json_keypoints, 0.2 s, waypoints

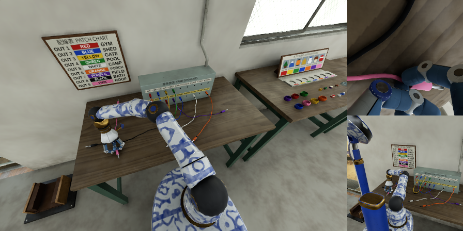R 441 346 2, -35 -7 -94, -92 -17 35, 14, tips 0 28 101, 8 0 130, -8 0 130. Base. Camera 15 128 705, 63 -19 -75, -29 -96 0
{"arm": {"points": [482.8, 354.7, 114.2, 456.6, 349.0, -4.0, 425.7, 343.3, 7.9], "thumb": [0.0, 28.2, 101.1], "index": [8.2, 0.0, 129.8], "middle": [-8.1, -0.2, 129.7]}, "base": [0.0, 0.0, 0.000]}

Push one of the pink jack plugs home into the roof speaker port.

{"arm": {"points": [487.0, 351.7, 124.5, 458.1, 347.6, 7.1, 429.8, 343.8, 18.2], "thumb": [0.0, 28.1, 101.2], "index": [-6.5, -0.1, 119.9], "middle": [5.1, -1.7, 119.6]}, "base": [0.2, 0.0, 0.000]}
